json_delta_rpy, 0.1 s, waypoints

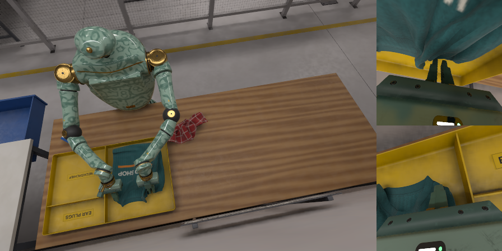R 708 -123 23, 60 2 -80, 1 -100 -2, 0. L 703 79 37, 52 -1 -86, 0 100 -2, 10. Base. Camera 852 290 1137, -42 5 -91, 18 98 -3

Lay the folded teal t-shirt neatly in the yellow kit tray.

{"right": {"position": {"x": 0.2, "y": -0.2, "z": -2.3}, "rotation": {"roll": 0.1, "pitch": 0.4, "yaw": -0.3}, "grip": 0.03}, "left": {"position": {"x": 3.8, "y": -0.5, "z": 12.1}, "rotation": {"roll": -0.2, "pitch": -0.1, "yaw": 0.1}, "grip": 0.16}, "base": {"forward": 0.6, "left": 0.3, "turn_left": 0.0}}
